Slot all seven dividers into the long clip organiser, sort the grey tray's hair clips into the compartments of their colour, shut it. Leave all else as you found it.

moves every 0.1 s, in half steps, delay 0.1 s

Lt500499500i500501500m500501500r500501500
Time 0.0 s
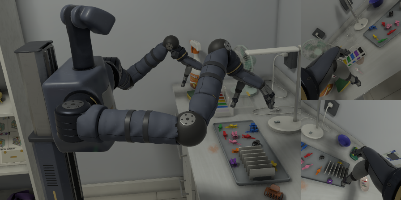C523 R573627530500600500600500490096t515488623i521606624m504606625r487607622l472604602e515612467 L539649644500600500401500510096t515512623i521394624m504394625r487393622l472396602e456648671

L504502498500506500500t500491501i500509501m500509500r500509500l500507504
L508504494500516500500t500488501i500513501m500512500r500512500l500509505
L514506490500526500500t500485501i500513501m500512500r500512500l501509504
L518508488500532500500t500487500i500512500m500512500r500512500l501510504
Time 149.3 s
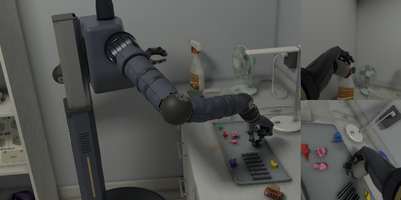C523 R587678557500600500581500558012t515527624i515566625m506543574r490540566l478539560e509609492 L505628693598513484480586453015t515468624i521438625m504438625r487438621l472436609e377637681

Ri500495500
Rt500503500i500495500
Rt500503500i501495500
Rt500504500i501494500
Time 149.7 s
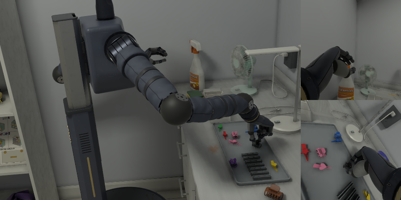C523 R587678557500600500581500558006t515531624i515561626m506543574r490540566l478539560e509609492 L505628693598513484480586453015t515468624i521438625m504438625r487438621l472436609e377637681

R500496500t500501500i500497499
R500488500t500502499i500497498m500500498r500500499l500500499
R500478500m500500497r500500498l500500498
R500472500t500504499r500500497
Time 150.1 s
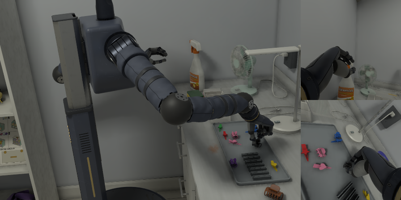C523 R587677557500600500581500558005t515531625i516558625m506543574r490540566l478539560e509609492 L505628693598513484480586453015t515468624i521438625m504438625r487438621l472436609e377637681

R500470500i500498500m500500498l501500498
R500468500
R500474500
R500486500
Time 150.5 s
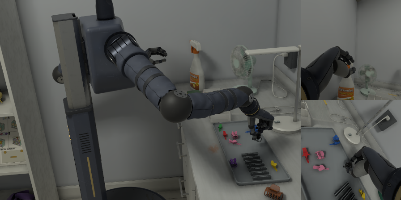C523 R587671557500600500581500558004t515532624i516558626m507544571r490540563l479539557e508606491 L505628693598513484480586453015t515468624i521438625m504438625r487438621l472436609e377637681

hold
hold
hold
R490490520500508500500
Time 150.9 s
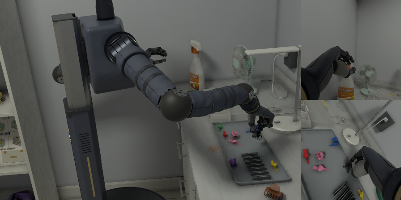C523 R587669556500600500581500558004t515532624i516558626m507544571r490540563l479539557e508606491 L505628693598513484480586453015t515468624i521438625m504438625r487438621l472436609e377637681

R479480544500514500500
R465482569500520500500
R457488585500526500500
R453492593500528500500
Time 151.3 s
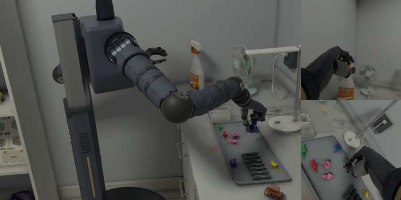C523 R582666567500600500588500548004t515532624i516558626m507544571r490540563l479539557e509608492 L505628693598513484480586453015t515468624i521438625m504438625r487438621l472436609e377637681

R455492593500530500500
R455492593500530500500
R456492595500530500500
R456494595498530500500e544566593
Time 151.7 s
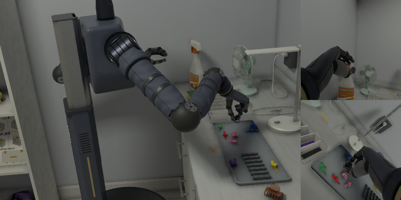C523 R572664587500600501596500528004t515532624i516558626m507544571r490540563l479539557e516621503 L505628693598513484480586453015t515468624i521438625m504438625r487438621l472436609e377637681

R458496595498530500500
R465498593500528500500
R473502588500524500500t501503499m500500499
R485506572498520502500
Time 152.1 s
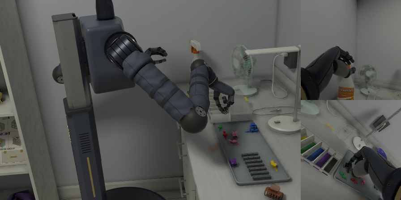C523 R564663607500600501600499506004t515532624i516558626m507544571r490540563l479539557e524635525 L505628693598513484480586453015t515468624i521438625m504438625r487438621l472436609e377637681

R493508554498516502500
R496506530500508500500
hold
hold
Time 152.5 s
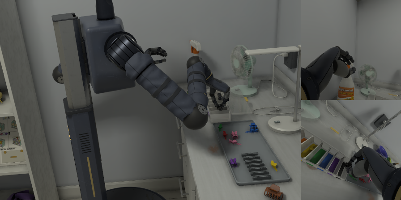C523 R562665617500600500600500497004t515532624i516558626m507544570r490540563l479539557e527640541 L505629693598513484480586452015t515468624i521438625m504438625r487438621l472436609e377637681

hold
hold
hold
R500522500
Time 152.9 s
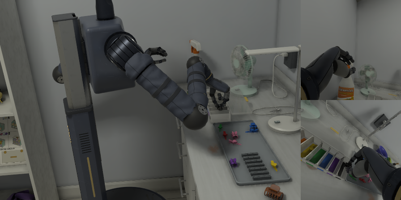C523 R562665617500600500600500497004t515532624i516558626m507544570r490540563l479539557e527640541 L505628693598513484480586453015t515468624i521438625m504438625r487438621l472436609e377637681

R500542500e492506490
R500548498
R500542500
R500534500
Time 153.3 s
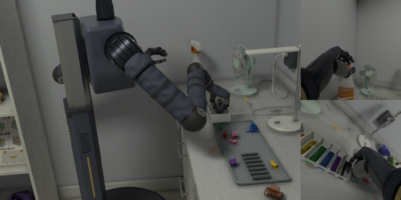C523 R562673617500600500600500497004t515532624i516558626m507544570r490540563l479539557e525642539 L505628693598513484480586453015t515468624i521438625m504438625r487438621l472436609e377637681

R500526500
R500514500
hold
hold
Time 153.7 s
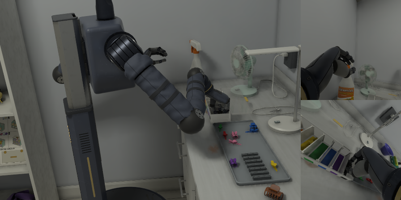C523 R562677617500600500600500497004t515532624i516558626m507544570r490540563l479539557e523643539 L505628693598513484480586453015t515468624i521438625m504438625r487438621l472436609e377637681

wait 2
R500498500t500502500
R500494500t500501500i500499500
R500492500t500499500i500501500
R500492500t500498500i500502500
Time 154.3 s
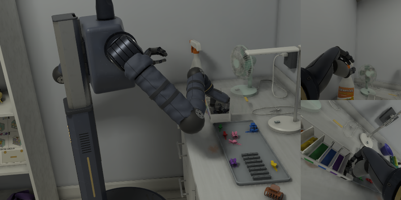C523 R563676617500600500600500497004t515531624i516559626m507544570r490540563l479539557e523643539 L505628693598513484480586453015t515468624i521438625m504438625r487438621l472436609e377637681

R500484500t500497500i499504500
R500472498t500496500i499505500
R498460490496500500500i499507500m500500502r500500502l500500501
R498454474494500500500t500499500l500500502
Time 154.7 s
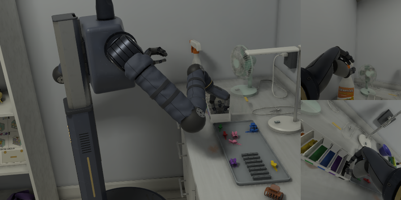C523 R562672617500600500600500497010t515528624i515563626m507544570r490540563l479539557e524642539 L505628693598513484480586453015t515468624i521438625m504438625r487438621l472436609e377637681

R499468444486502500500i500503500m500500502r500500502
R499490416480504502500m500500502r500500502e501474448
R498504406476502502500l500500501
R499506408476502500500
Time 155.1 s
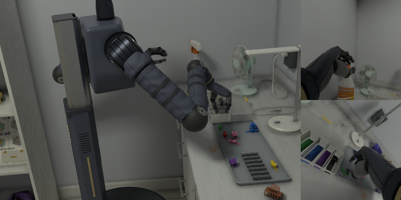C523 R562667603499599489600500496013t515527624i515567626m507544573r490540566l479539559e525638533 L505628693598513484480586453015t515468624i521438625m504438625r487438621l472436609e377637681

R497508420480502500500m500500501
R499512438484502502500
R499522462490502502500
R500526480
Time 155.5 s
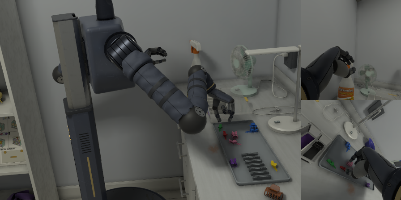C523 R562669587498597475600500494013t515527624i515567626m507543574r490540566l478539560e523634522 L505628693598513484480586453015t515468624i521438625m504438625r487438621l472436609e377637681

R500518492498500500500
hold
hold
hold
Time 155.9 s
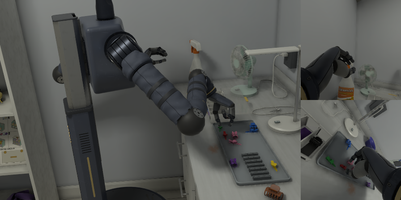C523 R562672585498597474600500494013t515527624i515567626m507543574r490540566l478539560e521634520 L505628693598513484480586453015t515468624i521438625m504438625r487438621l472436609e377637681

hold
R500518504t500503499i500495499
R500536508500498500500t501514496i502484495m500500498r500501498l501500498
R500536506t501505499i501494499m499500500r500501500l501500500
R500528504t501514496i502487496m500500498r500500498l500500499e498502500
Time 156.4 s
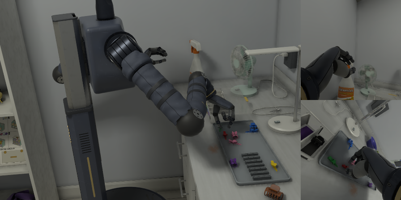C523 R562676586498597474600500495004t515532623i516560624m507543574r490540566l479539559e520636521 L505628693598513484480586453015t515468624i521438625m504438625r487438621l472436609e377637681

R498524500t500498501i500502501m500500501r500500501l500500501
R500520500t499492503i498509503
Ri498511503
R500504500t500493502
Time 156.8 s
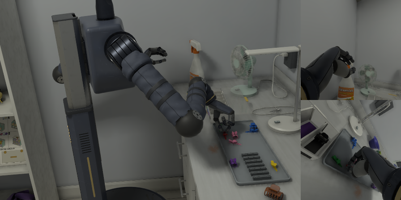C523 R562681586499597474600500495001t515535623i516558624m507543574r490540566l479539559e519636521 L505628693598513484480586453015t515468624i521438625m504438625r487438621l472436609e377637681

Rt500497500
Rt500498500i500503500
Rt500505500i500498500
Rt500505500i500497500
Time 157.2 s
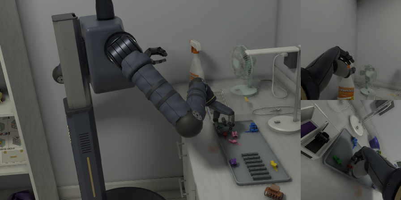C523 R562681586499597474600500495008t515530624i515563625m507544574r490541566l479539560e519636521 L505628693598513484480586453015t515468624i521438625m504438625r487438621l472436609e377637681

Rt500505500
Rt500506500i500496501
hold
R500494500t501506500i501495500
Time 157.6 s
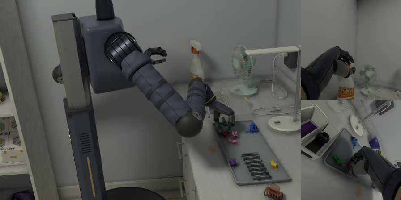C523 R562681586499597474600500495001t515535625i516559626m507544574r490541566l479539560e519636521 L505628693598513484480586453015t515468624i521438625m504438625r487438621l472436609e377637681

R500486498t500506499i501492499
R500476500t500502499i501496499
R500470500t500506497i501493497m500500499r500500499l500500499
R500468500t501509497i501492497m500500497r500500497l501500497
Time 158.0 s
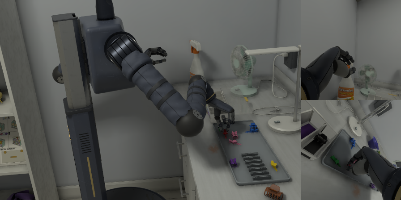C523 R561678586498597474600500495000t515537625i516556626m506544574r490541566l479539560e520636521 L505628693598513484480586453015t515468624i521438625m504438625r487438621l472436609e377637681

R502468500
R500480500m500500497r500500497l501500497
Rm500500497r500500497
R500500500m500500497l500500498
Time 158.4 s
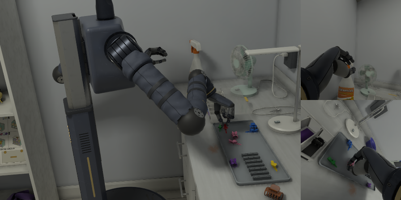C523 R561673586499597474600500495000t515539624i516556626m507544570r490540562l479539556e521635521 L505628693598513484480586453015t515468624i521438625m504438625r487438621l472436609e377637681

Rm500500497r500500497l500500498
R500498502500498500500
R494486512502494500500m500500497r500501498l500501498
R486474524506488500500
R477474542510478502500
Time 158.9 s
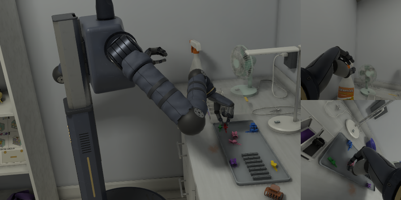C523 R561672587499597475600500497000t515539624i516556626m507544567r490540559l479540553e522634521 L505628693598513484480586453015t515468624i521438625m504438625r487438621l472436609e377637681

R471480554512470502500t502507498m500501499r499501499l500501499
R469482561514468502500e508500510
R469482567514468504500e512500516
R471484576516466504500e512506528
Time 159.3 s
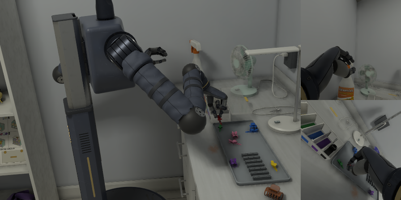C523 R556667598502598483599501517000t515538624i516556626m507545565r490542558l478541552e523635523 L505628693598513484480586453015t515468624i521438625m504438625r487438621l472436609e377637681

R475484582516466504500e513510534
R481486576514468506500t500506498i501495498e513506532
R487490566512468508500t500507498i501494498e512500524
R491492560512468510500e514496520
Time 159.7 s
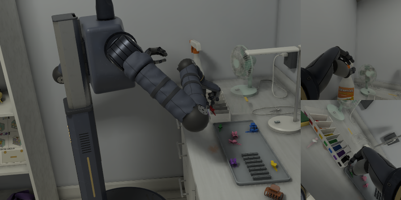C523 R550663615502600494591501541000t516539624i516555625m507545565r490542558l478541552e526636530 L505628693598513484480586453015t515468624i521438625m504438625r487438621l472436609e377637681

R493492558512466512500
R495492562510466512500
R497492566510468512500
R497492568512468512500
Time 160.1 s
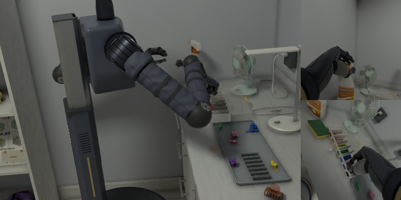C523 R548662629494600501578504562000t515539624i516555626m507545565r490542558l478541552e529635535 L505628693598513484480586453015t515468624i521438625m504438625r487438621l472436609e377637681

R497490570512468512500
R497492572512468510500
R499492572512468510500
R501494570510468512500
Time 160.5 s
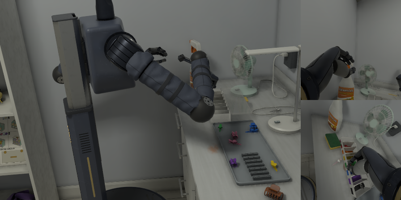C523 R547660644485599507561504579000t515540624i516555626m507545565r490542558l478541552e533635545 L505628693598513484480586453015t515468624i521438625m504438625r487438621l472436609e377637681

R507494568510468512500
R515496566512468510500
R521498560510468512500
R531500556506468512500
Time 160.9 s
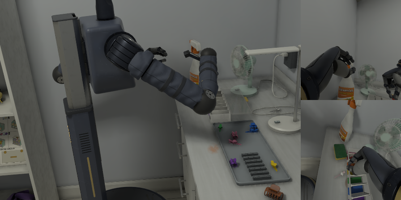C523 R548659659475596509539502592000t515540624i516555626m507545565r490542558l478541552e536633557 L505628693598513484480586453015t515468624i521438625m504438625r487438621l472436609e377637681

R541502551504468514500
R547504545504468514500
R551504539504470512500
R544506527502478508500
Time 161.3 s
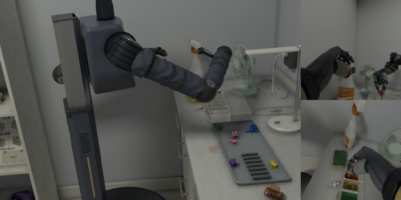C523 R556659671463593505516501599000t515540624i516555626m507545565r490542558l478541552e539627573 L505628693598513484480586453015t515468624i521438625m504438625r487438621l472436609e377637681

R532504517502484506500
R516504508
R506500504
hold
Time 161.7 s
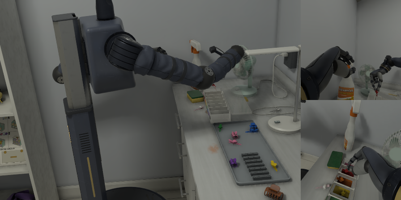C523 R563660675457591501503500600000t515540624i516555626m507545565r490542558l478541552e540621586 L505629693598513484480586452015t515468624i521438625m504438625r487438621l472436609e377637681

hold
hold
R502522498
R502540498
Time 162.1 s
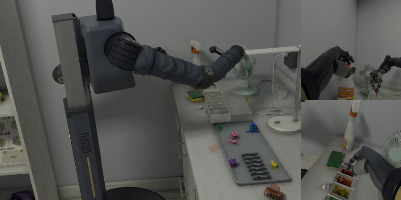C523 R563660675458591501503500600000t515540624i516555626m507545565r490542558l478541552e540621586 L505628693598513484480586453015t515468624i521438625m504438625r487438621l472436609e377637681

R504544500
R508534502e498496512
R510526500e504488510
R510520500e504490512
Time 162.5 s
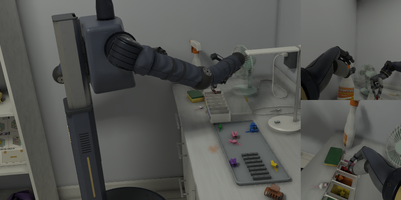C523 R564669675458591501503500600000t515540624i516555626m507545565r490542558l478541552e538622588 L505628693598513484480586453015t515468624i521438625m504438625r487438621l472436609e377637681

R506512500
hold
hold
hold
R500496498t501505498i501495498
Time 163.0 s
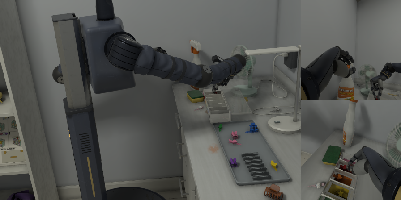C523 R565671675458591501503500600000t515540624i516555626m507545565r490542558l478541552e538620589 L505628693598513484480586453015t515468624i521438625m504438625r487438621l472436609e377637681

R500494498t500502500i500498500
R500494500t500499500i500501500e508490498
R500492500t500498500i500502500e510488498
R502484496t500497500i500503500e508490490
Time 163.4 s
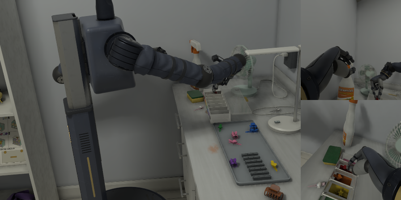C523 R565670675458591501503500600000t515539625i516556626m507545565r490542558l478541552e539620589 L505628693598513484480586453015t515468624i521438625m504438625r487438621l472436609e377637681

R500480486500500498500t500496500i499504500
R499484460500502492500t500493500i499506500m500500502r500500502l500499503
R497494434498506484500m500497505
R495500412498510478500m500498505r500499506
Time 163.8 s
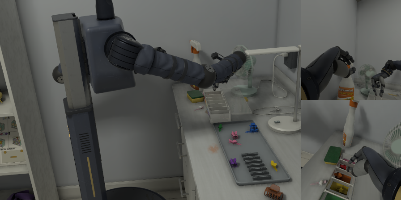C523 R565666671461592501504500600004t515534624i516560626m507545565r490542558l478541553e541620582 L505629693598513484480586452015t515468624i521438625m504438625r487438621l472436609e377637681

R492500400498510474500m500500503l501498503
R492500396498510474500i500501500m500500502r500499505l501498503
R492498398496508474500m500500502r500500502l501499503
R494500398496508476500m499500502r500500502
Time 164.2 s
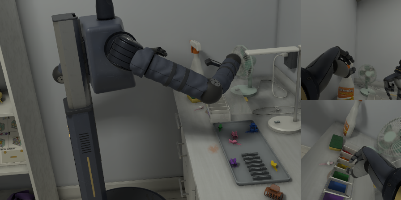C523 R565667651479598502512501599008t515530624i515564626m507543570r490540564l479538557e542624554 L505628693598513484480586453015t515468624i521438625m504438625r487438621l472436609e377637681

R494500398498510476500m499500502
R494502396498510474500m500500502l500501501
R494500396496510474500
R494502398494510474500m500501502
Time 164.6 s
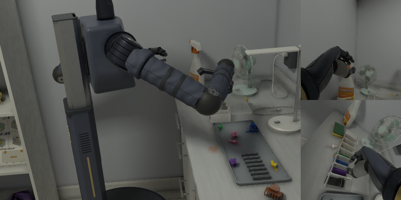C523 R565667628498600501519500598008t515530624i515564626m506543573r490540566l479539559e536623530 L505628693598513484480586453015t515468624i521438625m504438625r487438621l472436609e377637681

R494502398492508476500
R494502398492508476500
R494502398492510476500
R494504398492510474500
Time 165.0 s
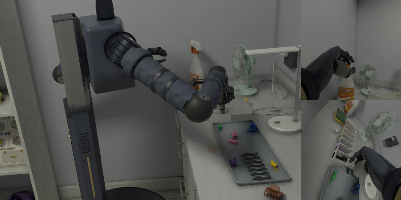C523 R564667606517598495526500597008t515530624i515564626m506544574r490540566l478539559e525617510 L505628693598513484480586453015t515468624i521438625m504438625r487438621l472436609e377637681

R494504400492510474500
R496504400492510476500
R496504402492510476500
R497506414492510478500
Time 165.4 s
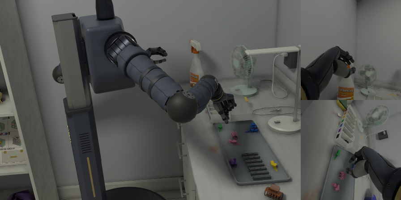C523 R564668584535593487533500594008t515530624i515564626m506544575r490540566l478539559e512608494 L505628693598513484480586453015t515468624i521438625m504438625r487438621l472436609e377637681

R495510434494508482500
R497520458496504488500
R500528478
R502520492
